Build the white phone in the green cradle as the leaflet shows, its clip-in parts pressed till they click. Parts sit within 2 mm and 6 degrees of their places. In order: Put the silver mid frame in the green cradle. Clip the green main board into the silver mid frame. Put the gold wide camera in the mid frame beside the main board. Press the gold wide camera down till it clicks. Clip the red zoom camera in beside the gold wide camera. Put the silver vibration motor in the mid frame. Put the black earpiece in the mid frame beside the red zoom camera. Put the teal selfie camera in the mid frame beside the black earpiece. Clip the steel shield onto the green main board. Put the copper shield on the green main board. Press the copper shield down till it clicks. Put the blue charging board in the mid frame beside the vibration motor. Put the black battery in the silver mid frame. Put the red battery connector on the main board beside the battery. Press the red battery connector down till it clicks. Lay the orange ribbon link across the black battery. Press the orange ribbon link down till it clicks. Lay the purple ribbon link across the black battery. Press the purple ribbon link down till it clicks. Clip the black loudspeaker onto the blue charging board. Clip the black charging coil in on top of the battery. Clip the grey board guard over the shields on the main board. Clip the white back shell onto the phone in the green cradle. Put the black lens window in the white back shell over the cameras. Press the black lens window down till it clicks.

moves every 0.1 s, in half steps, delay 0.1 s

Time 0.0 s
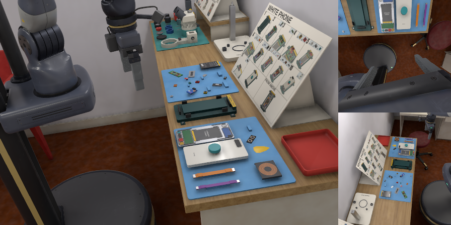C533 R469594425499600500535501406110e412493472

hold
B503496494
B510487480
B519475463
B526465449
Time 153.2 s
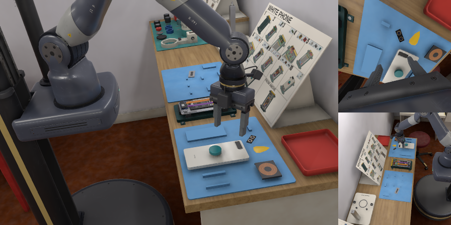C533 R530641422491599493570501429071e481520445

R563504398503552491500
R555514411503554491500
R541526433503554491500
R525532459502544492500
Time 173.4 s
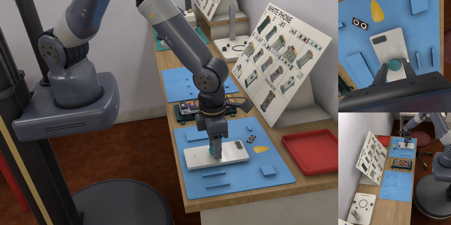C533 R517650414500600500511500401042e476519436

hold
hold
hold
hold
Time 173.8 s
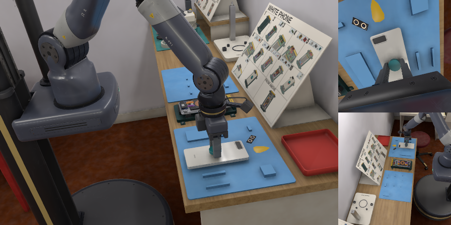C533 R517650414500600500511500401031e476519436

hold
R497488499500500500493
R497476502
R498460511500500500504
R500452524
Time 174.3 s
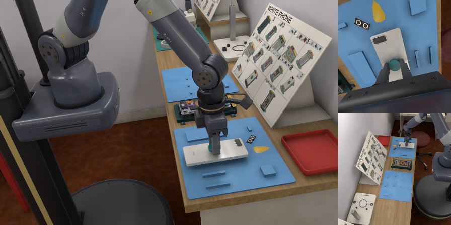C533 R516647414500600500511500401030e475518436

R498456557
R496470593
R496482617
R495494623
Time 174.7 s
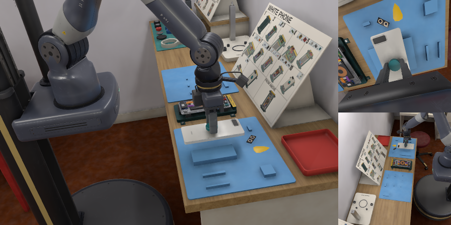C533 R516638429500600500511500401030e471511445

R495498630
R497500626
R497500619
R494502611
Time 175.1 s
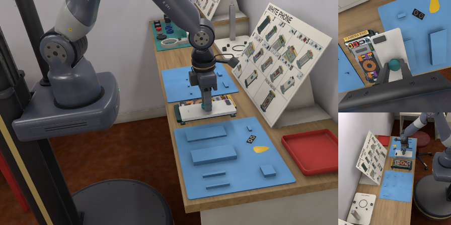C533 R516638457500600499511499401030e470507460

R495508595
R498514574
R498518543
R499518520
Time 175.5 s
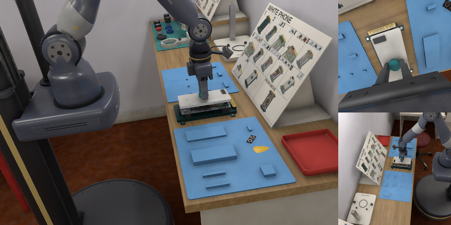C533 R515640476500600499511499401030e471508472

R499512506502500499500
R500506500
R499502498502500499490
hold
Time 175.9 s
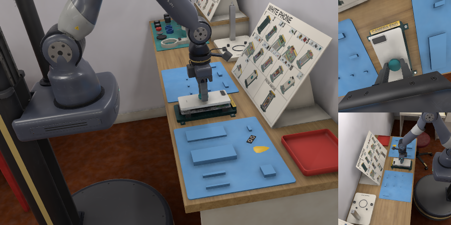C533 R515643477500600500511500401032e473510473

R499500498500500500500
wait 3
R497500499
R499504498
R499508498
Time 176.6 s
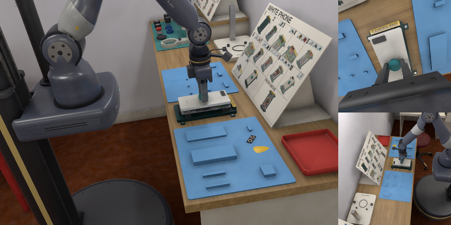C533 R515643477500600500511500401032e474510473

R500508500
R500508500
R500508500
R499510498
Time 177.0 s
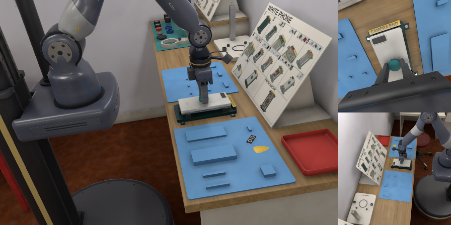C533 R515645477500600500511500401032e475511473

R500512500
R500518500
R500522500
R500522500
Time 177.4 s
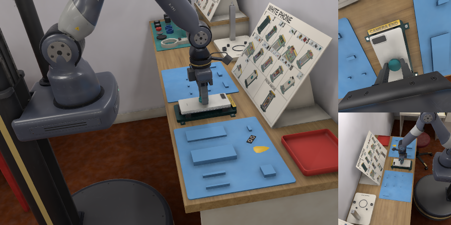C533 R515646477500600500511500401032e476512473

R500520500
R500512500
R498502501
R498500501
hold
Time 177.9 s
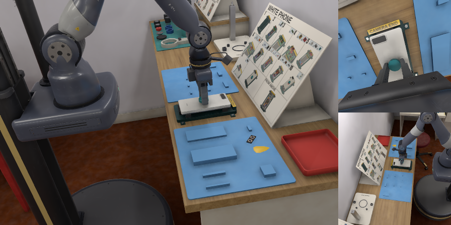C533 R515646477500600500511500401032e476512473

hold
R500500500500500500510
hold
hold
hold
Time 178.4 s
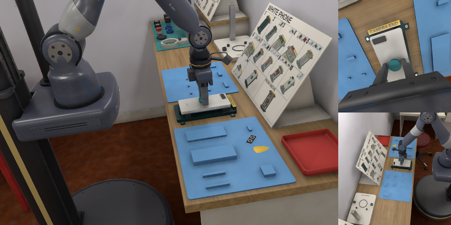C533 R515646477500600500511500401042e476512473

R497494499
R497484499
R503474493500498500500
R512466479500492500500
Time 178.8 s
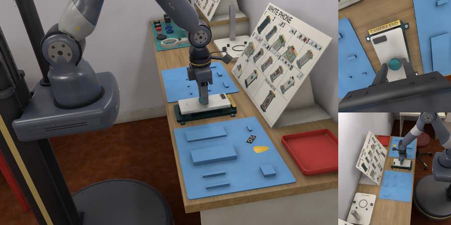C533 R515644477500600500511500401042e475511473

R527468457500482500486
R541478433500470500500
R555488414500462500500
R561496402500460500500
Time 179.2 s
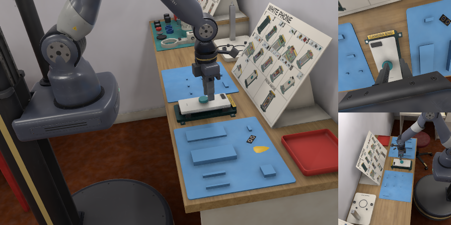C533 R521638469500600500525500403028e473509468

R563500398500460500500
R565500397497460499500
R563508401497460499500
R557520410499460498500
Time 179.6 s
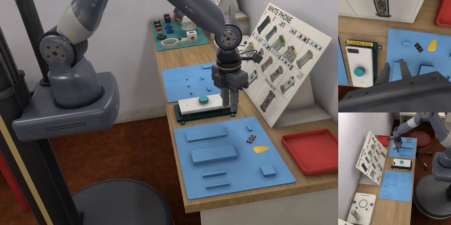C533 R533638450500600501549501413028e479515456

R543534432499460498500
R525546459497460499500
R512546482497466499500
R504532495499478498500
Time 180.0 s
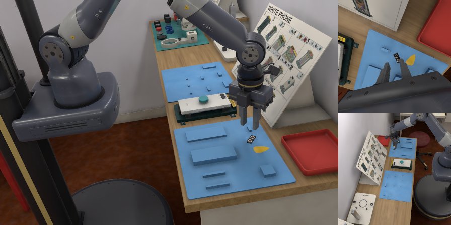C533 R544644432500600501573501432028e487526448

R500516500499488498500
R498508501
R498502501
R497500499
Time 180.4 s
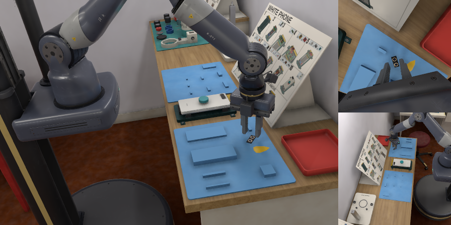C533 R545650431500600500583500444028e489529447

hold
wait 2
R498502497500502500494
R498508494
R498514494
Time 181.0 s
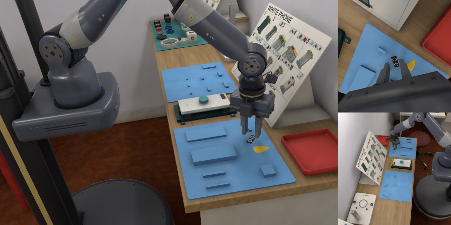C533 R545651431500600500582500443027e489530447

R499516498
R498512501
R498508501
hold
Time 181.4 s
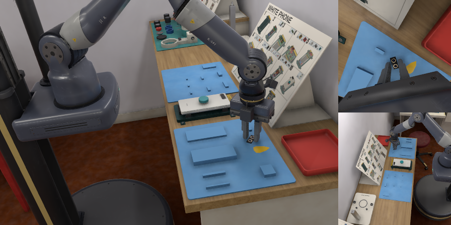C533 R545654430500600500582500443022e490532446

hold
R499498498502500499489
hold
R497498499500500500500
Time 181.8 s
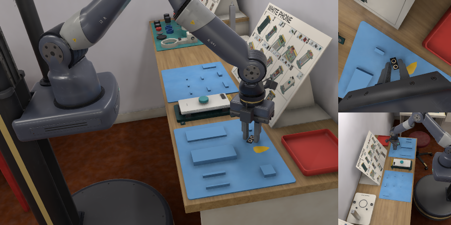C533 R545655430500600500582500443022e490532446

R498498501
hold
R498498501500500500495
hold
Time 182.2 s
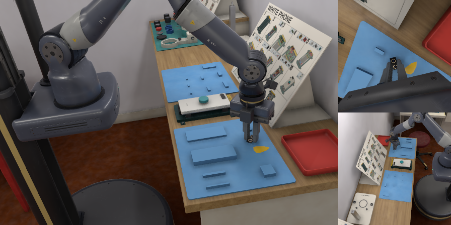C533 R545654430500600500582500443015e490532446

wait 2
R499488498
R497474499
R498458504500496500500
R496448512500488500500
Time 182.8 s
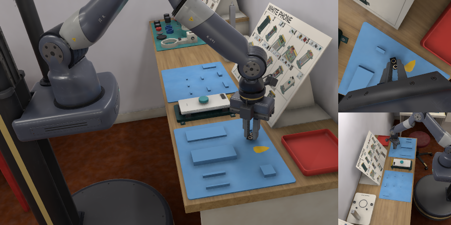C533 R544651430500600500582500443015e489530446

R488442540500478500500
R482442569500472500500
R475460595500468500500
R471482613500466500500
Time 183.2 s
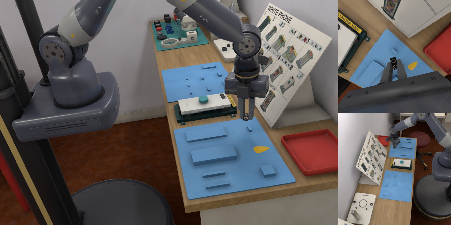C533 R542639441500600500591500458015e484521452

R469494621501466502500
R470498618501468502500
R472502614502466499500
R474506603502468499500
